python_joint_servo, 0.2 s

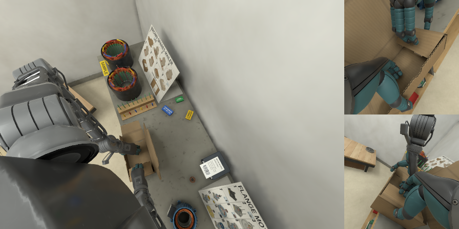R joints -1 21 -93 99 -22 -37 30, 36 135 72, 3 13 -99, 25 96 13, 41, tips 15 19 125, 21 76 126, 4 74 125, -12 76 122. L joints -19 68 -73 112 -36 -33 77, 42 279 28, -22 15 -97, -79 55 26, 71, tips 15 -4 124, 21 -91 125, 4 -89 125, -12 -86 122. Torso joints 612. Base. Head 55 69. Camera 192 46 931, 21 30 -93, 82 -57 0
right.servo_j([-0.012, 0.358, -1.618, 1.728, -0.389, -0.647, 0.515])
right.gripper.move(0.041)
right.move_thumb(0.015, 0.019, 0.125)
right.move_index(0.021, 0.076, 0.126)
right.move_middle(0.004, 0.074, 0.125)
right.move_ring(-0.012, 0.076, 0.122)
left.servo_j([-0.336, 1.182, -1.266, 1.955, -0.634, -0.580, 1.351])
left.gripper.move(0.071)
left.move_thumb(0.015, -0.004, 0.124)
left.move_index(0.021, -0.091, 0.125)
left.move_middle(0.004, -0.089, 0.125)
left.move_ring(-0.012, -0.086, 0.122)
torso.move(0.612)
base.move(0.000, 0.000, 0.000)
head.move(0.959, 1.199)

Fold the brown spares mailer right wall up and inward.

right.servo_j([0.003, 0.353, -1.633, 1.723, -0.372, -0.669, 0.520])
right.gripper.move(0.043)
right.move_index(0.021, 0.077, 0.126)
right.move_middle(0.004, 0.077, 0.126)
left.servo_j([-0.316, 1.167, -1.284, 1.936, -0.569, -0.596, 1.296])
left.move_thumb(0.015, -0.005, 0.125)
left.move_index(0.021, -0.092, 0.125)
left.move_middle(0.004, -0.090, 0.125)
left.move_ring(-0.012, -0.085, 0.122)
torso.move(0.611)
